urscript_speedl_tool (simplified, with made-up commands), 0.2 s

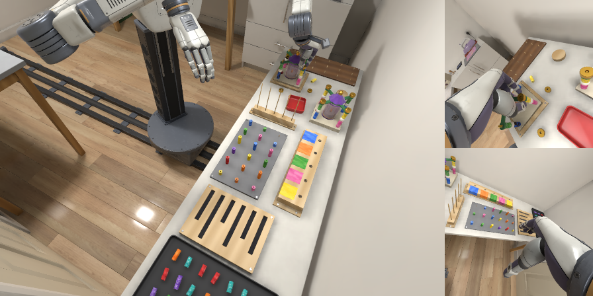R -54 428 601, 0 100 0, 61 0 -79, 96, tips 15 -12 123, 21 106 124, 4 106 125, -13 107 122, -28 104 102. L 364 599 859, 0 100 0, -75 0 -66, 11, tips 14 -29 124, 15 -64 126, 7 -45 63, -10 -43 56, -22 -42 51. Base. Camera 1517, 3 81 58, 100 -4 0

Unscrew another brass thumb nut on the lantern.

right: speedl(in_tool([0.000, 0.000, 0.000, 0.00, 0.00, 0.00]), a=5)
right: rq_move(0)
right: set_thumb([0.000, 0.000, 0.000])
right: set_index([0.000, 0.000, 0.000])
right: set_middle([0.000, 0.000, 0.000])
right: set_ring([0.000, 0.000, 0.000])
right: set_little([0.000, 0.000, 0.000])
left: speedl(in_tool([0.001, -0.002, -0.009, 0.01, -0.02, 1.93]), a=5)
left: rq_move(209)
left: set_thumb([0.005, 0.012, 0.001])
left: set_index([0.003, -0.021, -0.005])
left: set_middle([0.000, -0.005, 0.020])
left: set_ring([0.001, 0.006, 0.011])
left: set_little([-0.003, 0.004, 0.018])
set_base([0.000, 0.000, 0.00])
